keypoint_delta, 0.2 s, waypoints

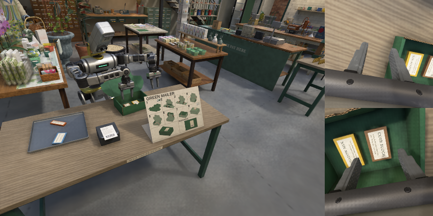R -227 699 1155, 5 100 -7, -81 0 -59, 67. L -13 645 1252, 18 95 -25, -81 0 -59, 40. Base. Camera 806, 4 56 83, 100 -7 0

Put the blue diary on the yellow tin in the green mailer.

R472478470502500497498500504 L500500500 B500500500
